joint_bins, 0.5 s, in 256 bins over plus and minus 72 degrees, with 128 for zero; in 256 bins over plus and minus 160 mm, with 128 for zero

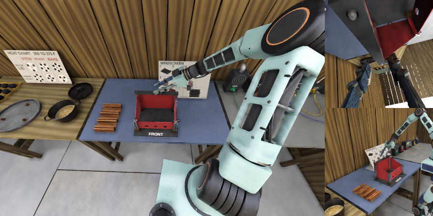R joints 19 42 32 104 47 53 -127, 481 274 234, -13 82 -56, -99 -16 -1, 44. Torso joints 403. Head 11 54. Camera -8 149 729, 58 11 -81, 19 -98 0

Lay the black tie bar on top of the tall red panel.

135 114 125 123 125 148 137 81 128 128 128
